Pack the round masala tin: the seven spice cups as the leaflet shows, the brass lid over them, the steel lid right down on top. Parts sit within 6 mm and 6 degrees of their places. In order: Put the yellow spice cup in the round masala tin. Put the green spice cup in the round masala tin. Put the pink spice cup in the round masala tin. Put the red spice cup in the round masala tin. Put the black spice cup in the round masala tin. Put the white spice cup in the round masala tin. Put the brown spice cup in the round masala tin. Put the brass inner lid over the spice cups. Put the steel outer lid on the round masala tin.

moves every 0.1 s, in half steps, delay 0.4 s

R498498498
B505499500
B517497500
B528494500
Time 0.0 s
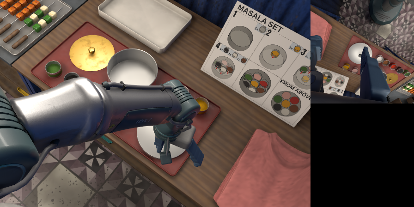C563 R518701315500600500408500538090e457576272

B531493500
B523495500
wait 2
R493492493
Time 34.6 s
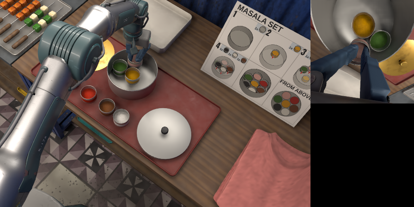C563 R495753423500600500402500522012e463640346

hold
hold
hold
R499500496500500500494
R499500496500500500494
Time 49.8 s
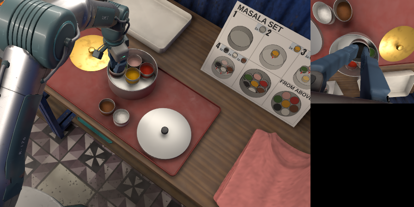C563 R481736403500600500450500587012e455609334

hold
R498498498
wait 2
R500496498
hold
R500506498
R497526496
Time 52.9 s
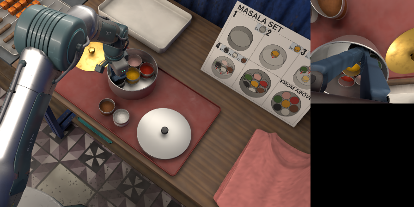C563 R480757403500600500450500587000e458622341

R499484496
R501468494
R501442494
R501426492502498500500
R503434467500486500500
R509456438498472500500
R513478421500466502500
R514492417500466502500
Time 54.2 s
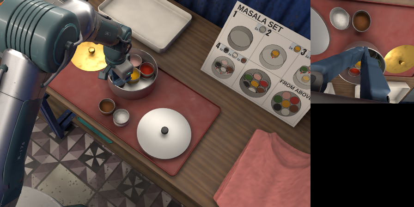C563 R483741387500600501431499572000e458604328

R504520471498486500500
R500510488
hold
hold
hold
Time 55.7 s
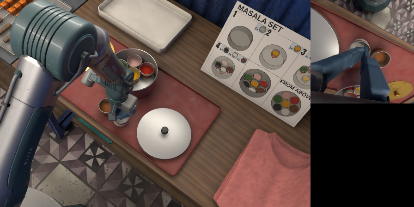C563 R485757364500600500412500548000e465606327

hold
hold
hold
hold
hold
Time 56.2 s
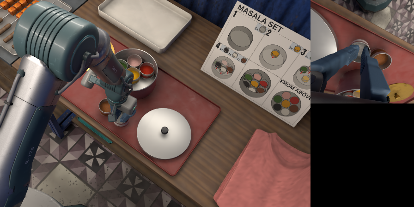C563 R485758364500600500412500547012e465607328

R498486498
R498468498
R500440500502492500500
R500418502502484500500
R501406508500482500500
R503406518498482500500
R507412535498480500500
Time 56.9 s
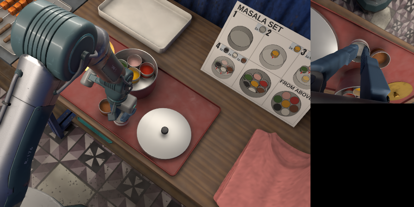C563 R485755364500600500412500547012e465605326

R511424551500480500500
R516456570500480500500
R518492582500480500500
R518526582500480500500
R516542570500482500500
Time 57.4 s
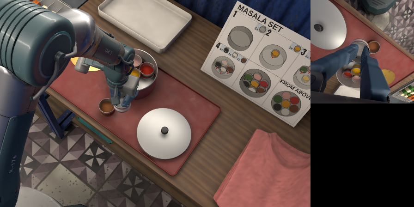C563 R486732368500600500405500532012e458592316

R511540545502488500500
R505530523502492500500
R501514508
hold
hold
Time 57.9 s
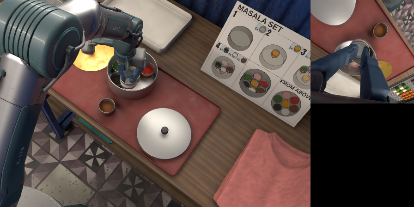C563 R491733390500600499401500512012e461604327

hold
R500510498
R500526498
R500548498
R500560500
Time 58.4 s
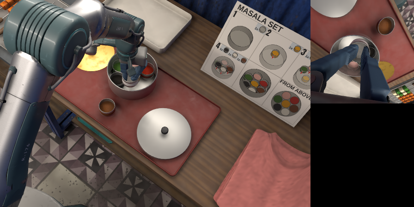C563 R491736392500600500400500510012e461606329

R498560498
R498548498
R498534498
R500526498
R500518498
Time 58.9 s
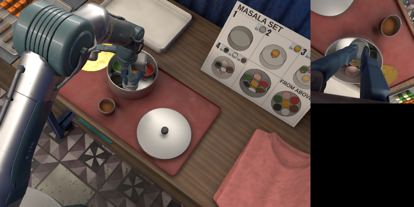C563 R492748392499600500400500510012e464614334

R500512498
hold
hold
R498498498500500500494
R498498498500500500494
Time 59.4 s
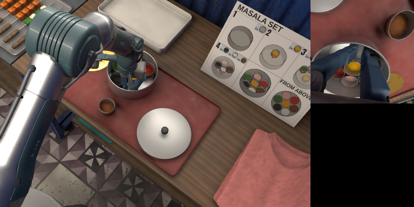C563 R492757392500600500400500510012e465619336

R500498498500500500495
R500498498500500500495
hold
hold
hold
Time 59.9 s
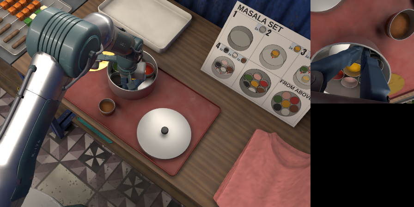C563 R491757392500600500400500510002e465619336

hold
R500486498
R502468498
R502442498
R497424496500496500500
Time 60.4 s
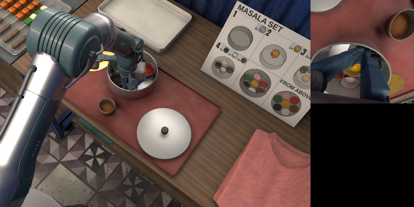C563 R492757392500600500400500510000e465619336

R479426481500484500500
R458442464500474500500
R440472452500468500500
R433500445500466500500
R433524445498466500500
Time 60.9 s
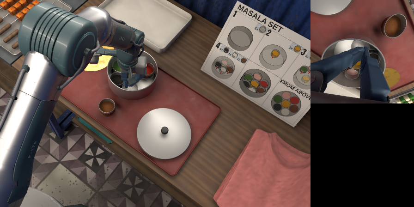C563 R492746392500600500400500509000e463612332

R442536452498470500500
R459536468500478500500
R479526481500486500500
R490514489500492502500
hold
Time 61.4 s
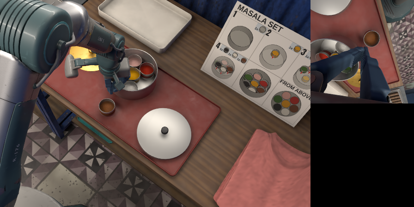C563 R475743379500600500403500477000e454600327

hold
hold
R504502489
R507512481
R506526483
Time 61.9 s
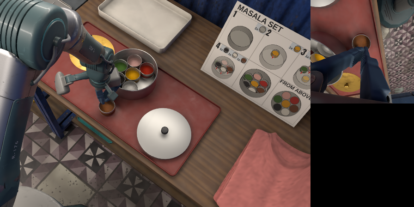C563 R471748375500600501405500467000e454601328

R501534492
R497532494
R495524497
R495516497
R497510496500500500515
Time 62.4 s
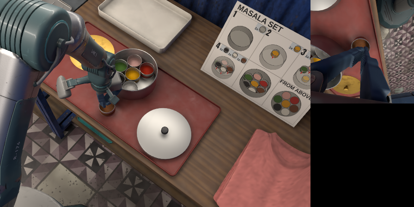C563 R472751373500600501405500468000e455603329

R498504498
hold
hold
hold
hold
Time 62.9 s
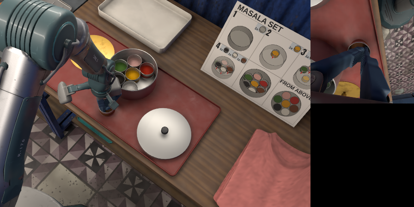C563 R471758372500600500405500468000e456607332

hold
R500500498500500500500
hold
hold
R500484498
R502464500500496500500
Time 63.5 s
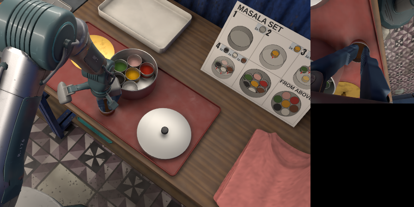C563 R471758372500600500405500468012e456607332

R504436501500488500500
R511416504500478500500
R527408516500474500500
R543414528500474500500
R558432540500472500500
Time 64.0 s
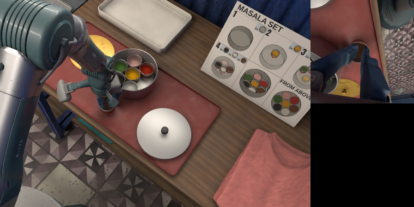C563 R472751372500600500407500464012e455602329

R570452548498472500500
R579474555498474500500
R583492557500474500500
R580510553502472498500
R574522548502474498500
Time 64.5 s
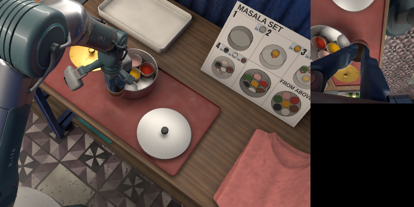C563 R485731381500600500419500441012e457596322

R552526537502480498500
R531522522502488498500
R511510508
hold
hold
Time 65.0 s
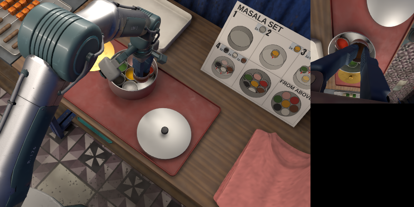C563 R505734395499600499436499424012e468611329

R498498498
hold
R498506498
R498518498
R498540500
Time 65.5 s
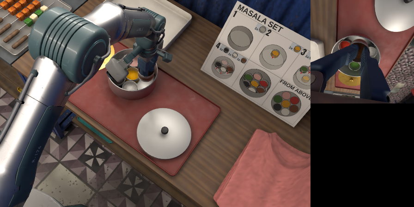C563 R506736396500600500437500422012e469613330

R498560500
R498562498
R500550498
R500538498
R498528498
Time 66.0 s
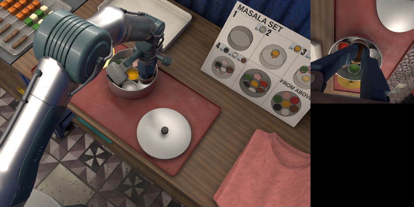C563 R506745397500600500437500422012e470618333

R498520498
R498512498
R498508498
hold
hold
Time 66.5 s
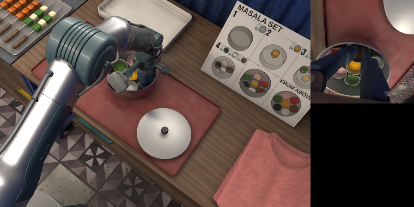C563 R506756397500600500437500422012e472625336

R500498498500500500494
R500498498500498500494
R498498498500500500494
R498498498500500500495
hold
hold
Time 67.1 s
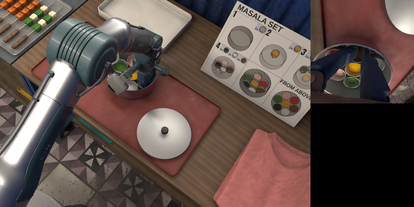C563 R506757397500600500437500422010e472626336

hold
hold
R500482500
R500464500
R500438500500498498500
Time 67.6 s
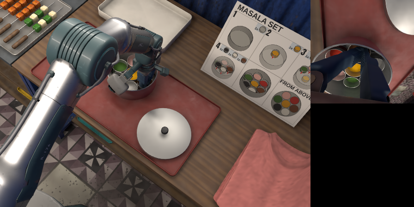C563 R506757397500600500438500422000e472626336

R496424501497494496500
R486434504492484489500
R477458509487476482540
R468474517487472480540
R464482519487472480540
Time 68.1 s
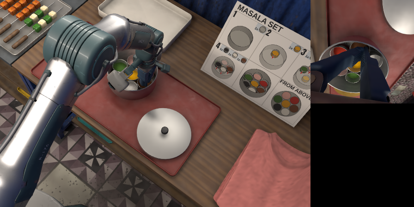C563 R507750397501600500438500422000e471621334

R462486520489472477534
R462488520491472477500
R460490520493470477500
R461492522495470477500
R461496522495470477500
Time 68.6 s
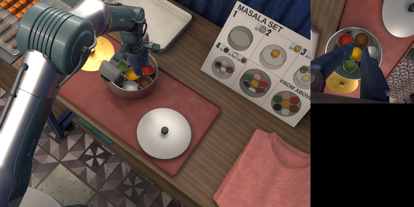C563 R500739400516598492456500410038e461616336

R463496524495470477500
R461498524497470478500
R461500524499470478500
R459500524501470478500
R459500524503470479500
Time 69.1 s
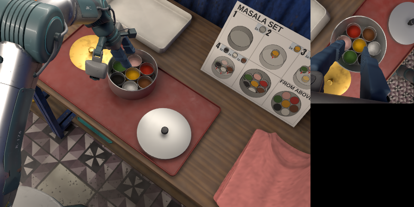C563 R489737407541591494486500401046e445615341

R459502524505470479500
R459504524505470479500
R457506526505468479500
R457508526505468481500
R457510526508468483500
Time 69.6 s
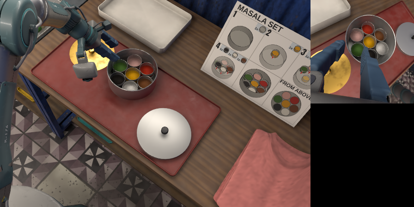C563 R478738415558581509514500401046e433616344

R460510528510468482500
R459514526510468484500
R457518526508466485500
R459522526508466487500
R463528524509468491500
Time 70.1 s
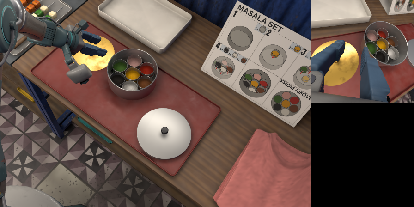C563 R467740422566569529540500409046e425619345

R474524514507474493500
R483518507505482495500
R492508503504490499500
hold
hold
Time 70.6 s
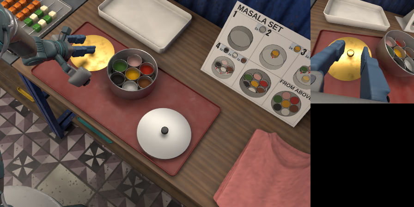C563 R456747430561558554566500425046e419626348

hold
hold
hold
R503496495
hold
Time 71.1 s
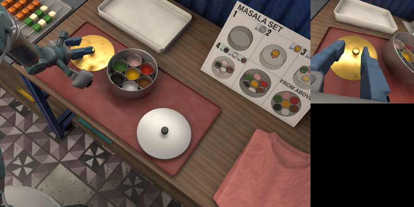C563 R453750431557555560572500431046e419628349

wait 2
R507506503
R512516510
R516524516
R519524519
R514522516
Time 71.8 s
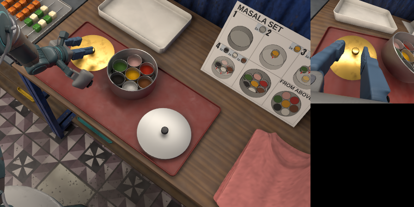C563 R454750431557555560572500431046e420628349

R508516513
R503512510
R503506508
hold
R502498498
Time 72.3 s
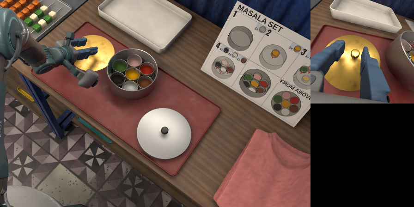C563 R457756435557556560572500431046e422635352

R502498498500500500474
hold
hold
hold
hold
hold
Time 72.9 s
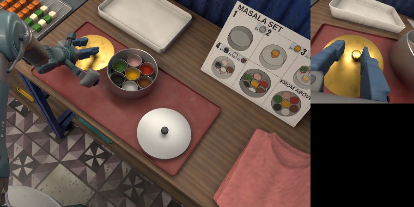C563 R458759437557556560572500431046e423638353

R502496498500500500495
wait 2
R501480496
R501458496
R503430493
R509408491
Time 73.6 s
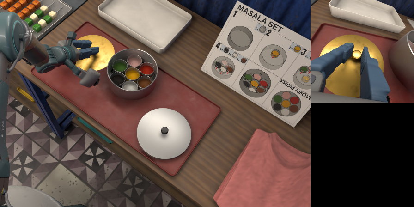C563 R458759437557556560572500431024e423638353

R520398485
R531402477
R549416463
R566434452
R579464444
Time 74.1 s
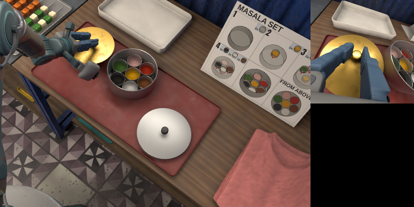C563 R459742436557556560573500431024e423627349

R584490439
R586510437
R584522439
R580534440
R573538445
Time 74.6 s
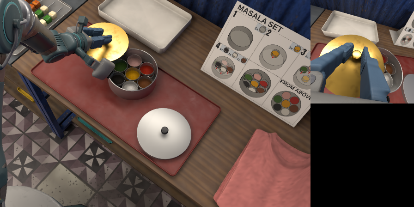C563 R478726423557556560573500431024e436607337

R556530457
R536520470500502500500
R516508486
hold
hold
